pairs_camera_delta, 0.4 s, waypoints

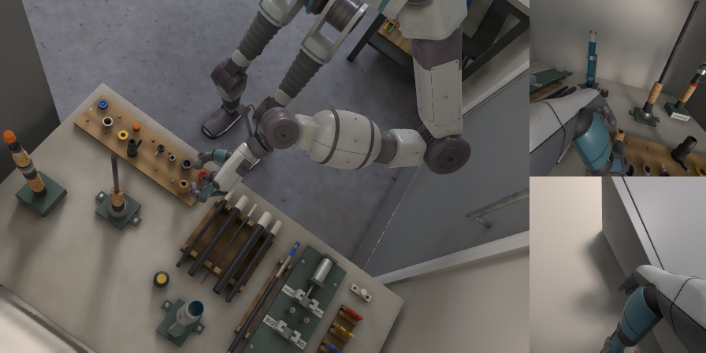R -263 -399 592, 10 99 14, -81 16 -56, 119, tips 21 -14 152, 30 130 154, 6 130 155. L -179 1 1215, -84 10 53, 15 -90 40, 20, tips 24 -30 133, 25 -86 135, 9 -55 93. Camera 1957, 25 -33 -91

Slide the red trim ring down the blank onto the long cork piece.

R: position x=+0 y=+0 z=+0 rotation rx=+0.0 ry=+0.1 rz=+0.1 thumb thumb_x=+0 thumb_y=+0 thumb_z=+0 | L: position x=+27 y=-13 z=+49 rotation rx=+0.1 ry=+0.7 rz=-1.9 grip=+1 thumb thumb_x=+0 thumb_y=+1 thumb_z=+0 index index_x=+0 index_y=+0 index_z=+0 middle middle_x=+0 middle_y=+0 middle_z=-1
